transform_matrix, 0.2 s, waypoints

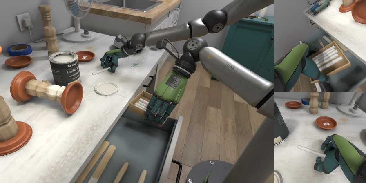R 790 -259 130, 36 34 -87, 69 -72 0, 16, tips 18 25 106, 17 68 108, 6 44 74, -10 40 66, -22 39 59. L 579 86 195, 15 -10 -98, -55 -84 0, 87, tips 15 5 125, 21 -97 126, 4 -96 125, -12 -95 122, -28 -96 106. Camera 673 542 586, -5 -81 -58, -100 1 8
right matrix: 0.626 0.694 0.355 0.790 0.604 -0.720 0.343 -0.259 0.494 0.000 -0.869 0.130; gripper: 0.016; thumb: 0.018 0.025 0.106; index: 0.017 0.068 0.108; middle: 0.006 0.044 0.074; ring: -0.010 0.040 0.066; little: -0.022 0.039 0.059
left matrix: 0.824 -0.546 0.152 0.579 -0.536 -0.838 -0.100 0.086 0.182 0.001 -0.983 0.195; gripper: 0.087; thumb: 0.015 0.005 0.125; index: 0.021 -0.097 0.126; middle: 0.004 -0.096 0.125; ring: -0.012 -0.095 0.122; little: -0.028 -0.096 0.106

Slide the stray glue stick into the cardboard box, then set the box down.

right matrix: 0.626 0.694 0.356 0.789 0.603 -0.720 0.343 -0.259 0.494 0.000 -0.869 0.130; thumb: 0.017 0.025 0.106; middle: 0.006 0.044 0.075; ring: -0.010 0.040 0.065; little: -0.021 0.039 0.059
left matrix: 0.824 -0.545 0.152 0.579 -0.536 -0.838 -0.100 0.086 0.182 0.001 -0.983 0.195; gripper: 0.071; thumb: 0.011 -0.013 0.127; index: 0.021 -0.089 0.127; middle: 0.005 -0.092 0.125; ring: -0.012 -0.093 0.122; little: -0.028 -0.095 0.107
